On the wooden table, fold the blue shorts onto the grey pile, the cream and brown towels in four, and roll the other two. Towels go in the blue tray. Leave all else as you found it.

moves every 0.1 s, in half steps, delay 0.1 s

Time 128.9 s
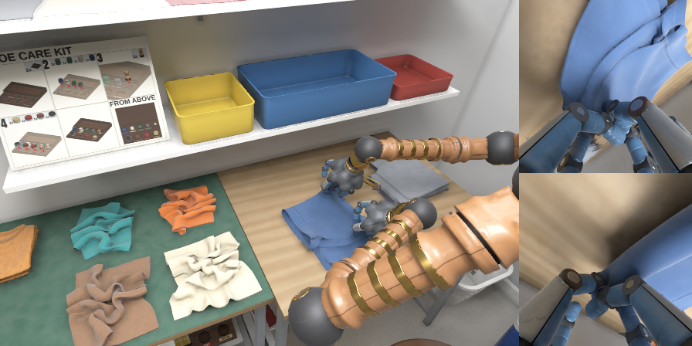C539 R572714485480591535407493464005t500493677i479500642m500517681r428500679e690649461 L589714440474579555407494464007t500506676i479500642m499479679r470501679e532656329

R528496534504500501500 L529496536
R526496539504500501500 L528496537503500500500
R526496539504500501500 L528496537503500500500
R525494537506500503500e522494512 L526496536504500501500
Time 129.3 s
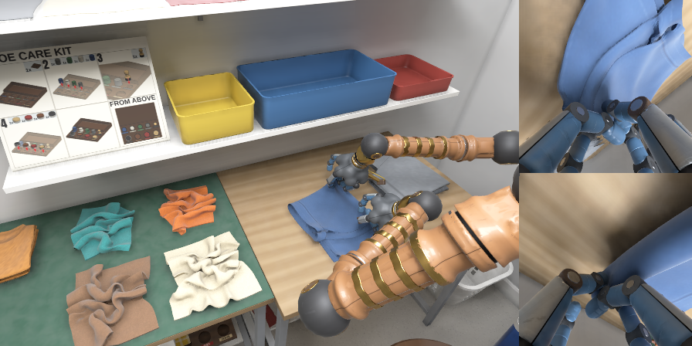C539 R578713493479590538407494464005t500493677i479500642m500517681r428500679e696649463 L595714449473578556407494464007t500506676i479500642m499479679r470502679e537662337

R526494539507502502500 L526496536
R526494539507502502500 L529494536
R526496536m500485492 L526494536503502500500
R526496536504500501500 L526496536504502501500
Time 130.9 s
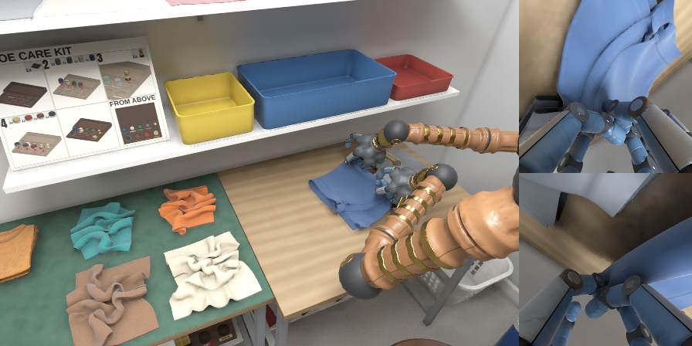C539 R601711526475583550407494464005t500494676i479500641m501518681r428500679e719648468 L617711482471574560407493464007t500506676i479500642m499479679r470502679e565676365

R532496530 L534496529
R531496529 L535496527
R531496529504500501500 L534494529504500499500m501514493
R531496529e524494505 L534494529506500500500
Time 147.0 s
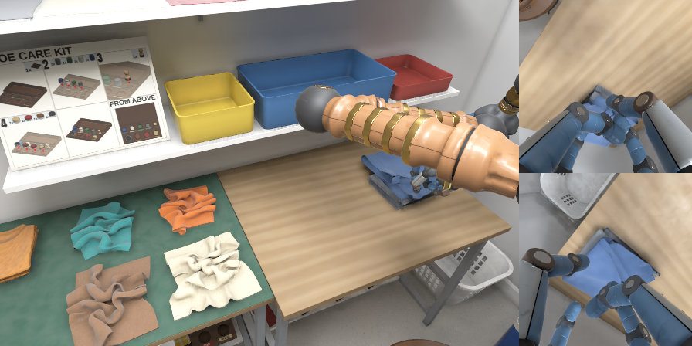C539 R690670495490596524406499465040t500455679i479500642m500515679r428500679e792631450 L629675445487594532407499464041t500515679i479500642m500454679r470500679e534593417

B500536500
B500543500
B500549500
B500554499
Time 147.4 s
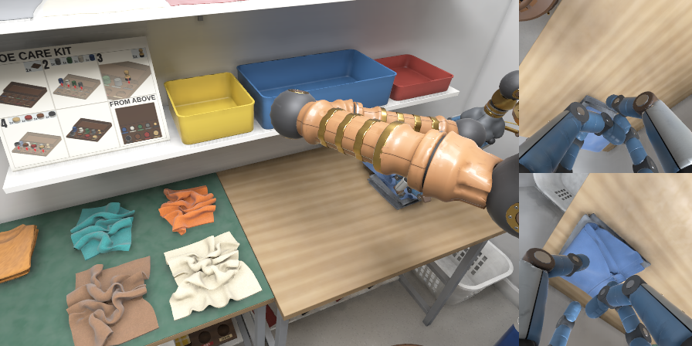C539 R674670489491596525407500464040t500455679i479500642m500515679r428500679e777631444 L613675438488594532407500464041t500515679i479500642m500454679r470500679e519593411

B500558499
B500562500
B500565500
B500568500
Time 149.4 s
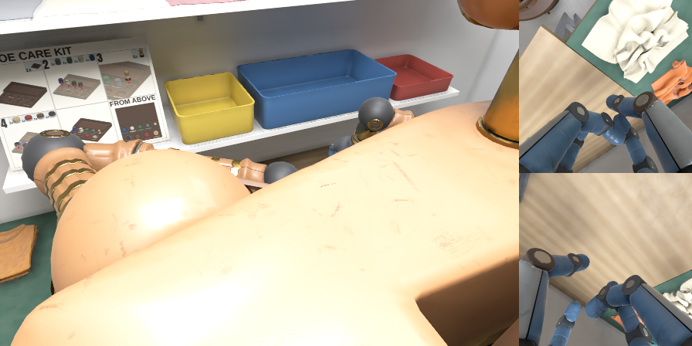C539 R566670446491596525406500465040t500455679i479500642m500515679r428500679e669631401 L504675396488594532407500464041t500515679i479500642m500454679r470500679e411593369

Lt500502500r497500500
Lt500509499m500509500r493500499
Lt500509499r493500499
Lt500510499m500509499r492500500
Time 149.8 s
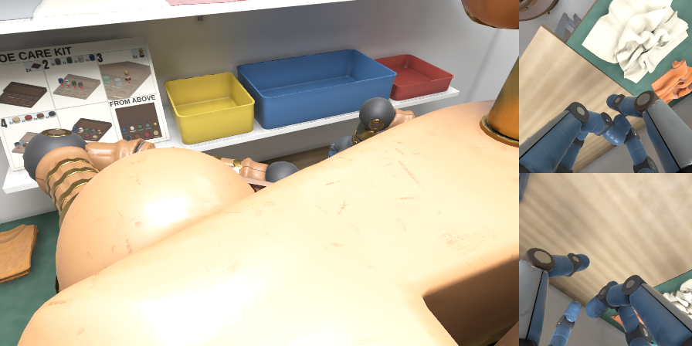C539 R567670446491596525406500465040t500455679i479500642m500515679r428500679e669631401 L505675396488594532407500464043t500518679i479500642m500456679r468500679e411593369

Lt500513501r490500501
Lr489500501
Lr489500501
Lm500501500r489500501
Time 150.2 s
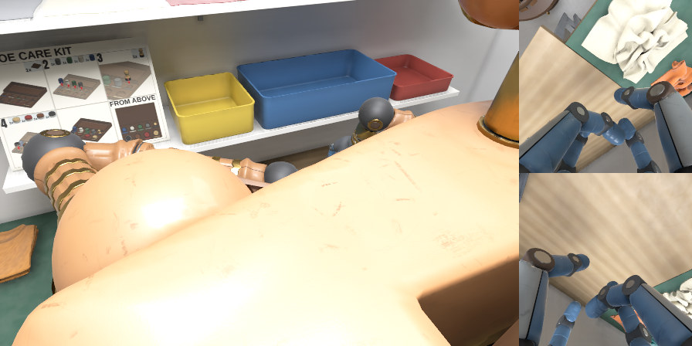C539 R566670446491596525406500465040t500455679i479500642m500515679r428500679e669631401 L505675396488594532407500464049t500533679i479500642m500464679r457500679e411593369

Lr488500501
Lr489500500
Lr489500500
Lr489500499
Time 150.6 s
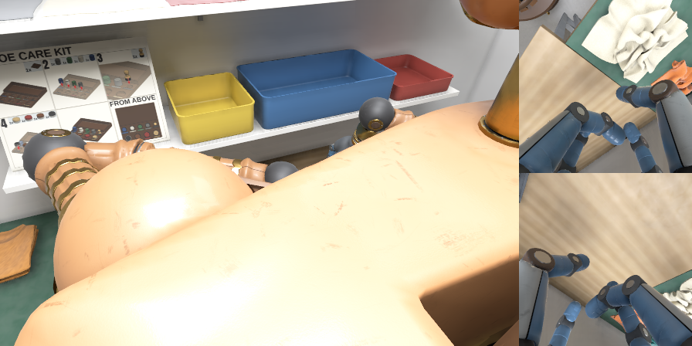C539 R566670446491596525406500465040t500455679i479500642m500515679r428500679e669631401 L505675396488594532407500464050t500535679i479500642m500465679r443500680e411593369

Lr489500499
Rt500510500m500507501 Lr491500499
hold
Rm500507501
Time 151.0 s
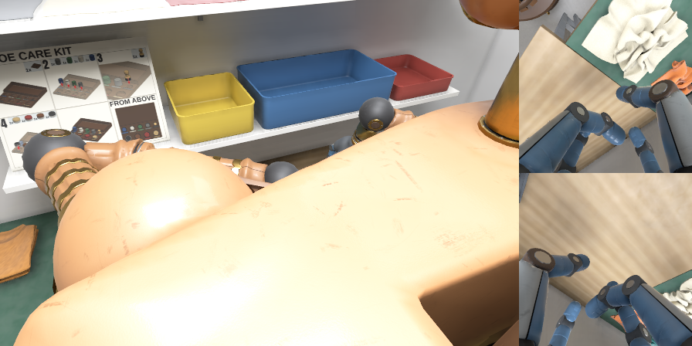C539 R566670446491596525406500465039t500457679i479500642m500516679r428500679e669631401 L505675396488594532407500464050t500535679i479500642m500465679r431500679e411593369

Rm500507500
Rm500507500
Rm500507500
Rm500507500
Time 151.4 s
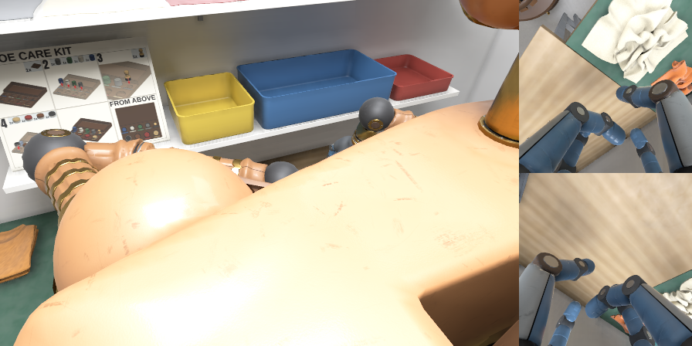C539 R566670446491596525406500465040t500465679i479500642m500525680r428500679e669631401 L505675396488594532407500464050t500535679i479500642m500465679r428500679e411593369

Rm500507500
Rm500506499
hold
hold
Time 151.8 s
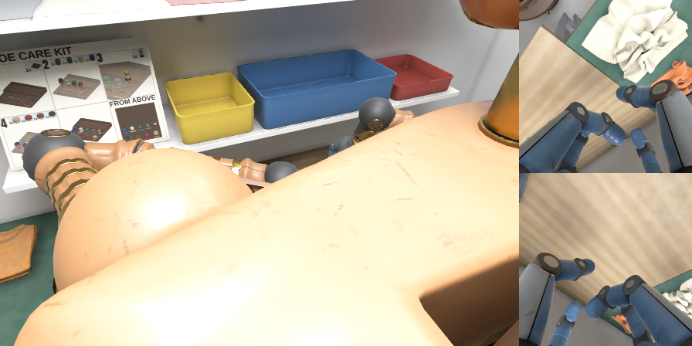C539 R566670446491596525406500465048t500465679i479500642m500532680r428500679e669631401 L505675396488594532407500464050t500535679i479500642m500465679r428500679e411593369

hold
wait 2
R497498497
hold
hold
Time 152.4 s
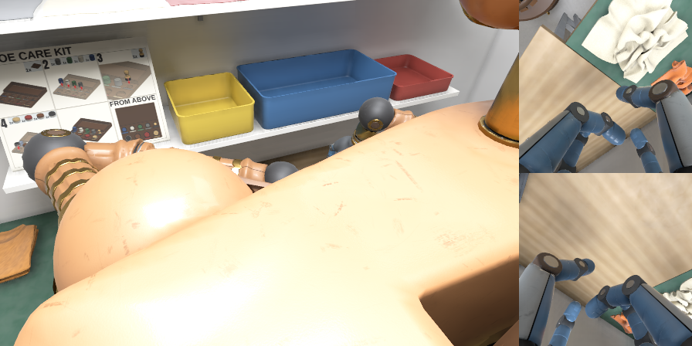C539 R566670446491596525406500465050t500465679i479500642m500534679r428500679e669631401 L505675396488594532407500464050t500535679i479500642m500465679r428500679e411593369

hold
R471506473e490472530 L469504485499500499500
R440514450e470474546 L437508475
R429514441e450496546 L424510471499500499500
R429514441e450484552 L425508469496500499500
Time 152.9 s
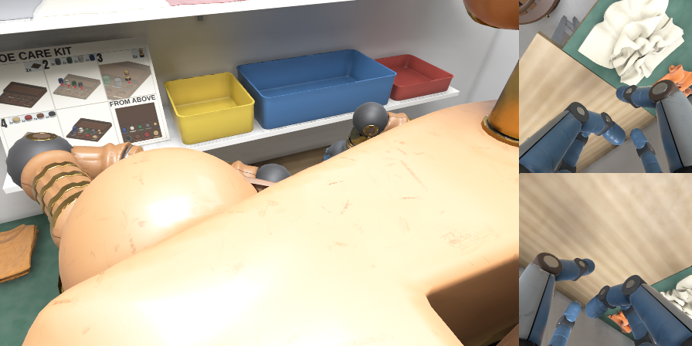C539 R560672441491596525406500465050t500465679i479500642m500534679r428500679e666627407 L498676394488594531407500464050t500535679i479500642m500465679r428500679e404592362

R433514443e443486550 L428508472496500499500
R436514445497500500500e436502543 L430508474497500500500
R436516445e431486550 L431510472497500500500
R434516444e427486549 L431510472496500499500
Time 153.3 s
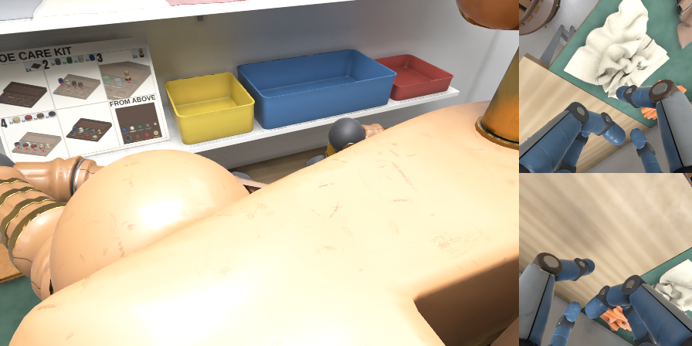C539 R544675428491597524406500465050t500465679i479500642m500534679r428500679e653626417 L482678387489595529407500464050t500535679i479500642m500465679r428500679e391588345

R434516444e422504537 L428510472496500499500
R433516443e416488543 L428510472
R434514444e413488540 L430508474497500500500
R436514445e412504527 L431508472496500499500
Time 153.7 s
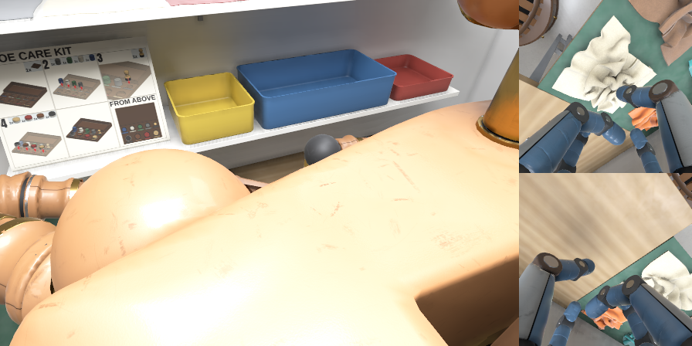C539 R530679416491597524406500465050t500465679i479500642m500534679r428500679e635623427 L466681382490596527406500465050t500535679i479500642m500465679r428500679e381583326

R436516445497498500500e408488529 L432510474
R437516444e406486524 L432508474497500500500
R436514445499500501500e408510509 L430508474496500499500
R440514447e418524499 L437508475
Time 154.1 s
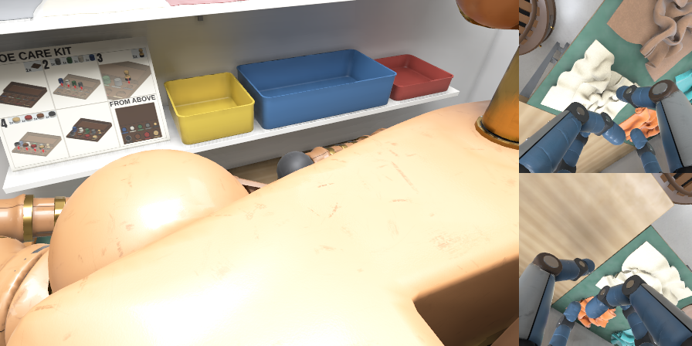C539 R515683404492597523406501465050t500465679i479500642m500534679r428500679e613622434 L450683376491597524406500465050t500535679i479500642m500465679r428500679e376576307

R466508468 L462504484
R493502490 L492500494499500501500
hold
hold
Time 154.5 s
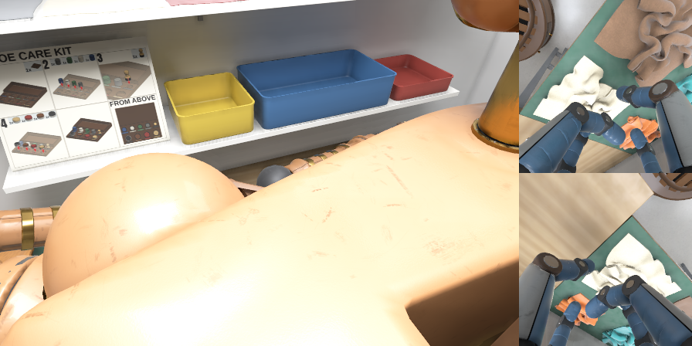C539 R506685397492597523406501465050t500465679i479500642m500534679r428500679e601625433 L441685372492597523406500465050t500535679i479500642m500465679r428500679e375572296

hold
L500498497
Lt500497500m500503500
R501498499
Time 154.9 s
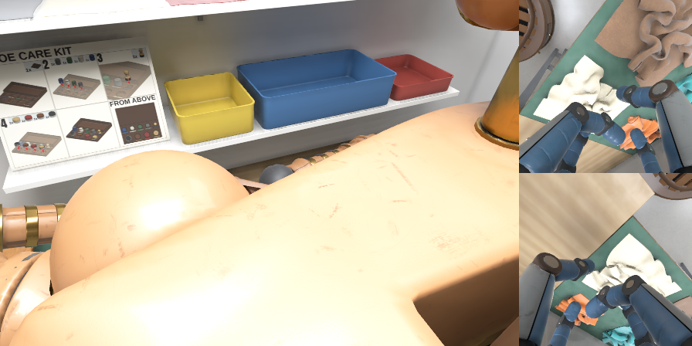C539 R506685397491597523406500465050t500465679i479500642m500534679r428500679e602625433 L441685372491597522406500465050t500535679i479500642m500465679r428500679e375572297

Lt500498500
Lm500501500
hold
hold
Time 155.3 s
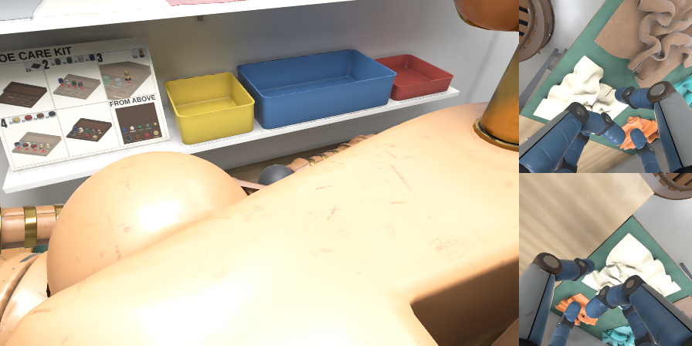C539 R506685397491597523406500465050t500465679i479500642m500534679r428500679e602625433 L441685372491597522406500465045t500532679i479500642m500468679r428500679e375571297

hold
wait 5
L504498501
hold
hold
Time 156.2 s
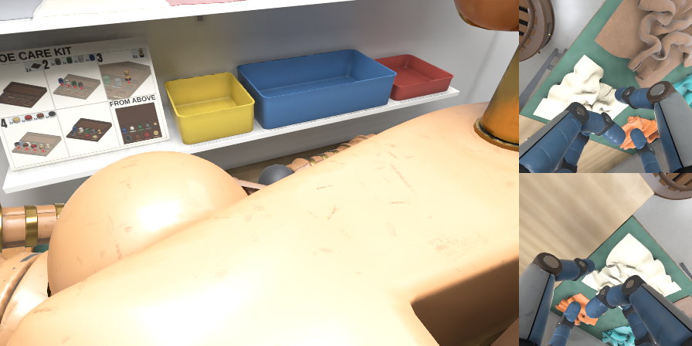C539 R506685397491597523406500465050t500465679i479500642m500534679r428500679e602625433 L441685373491597522406500465045t500532679i479500642m500468679r428500679e375572297

hold
Rt500503500m500498500
hold
Rt500502500
hold
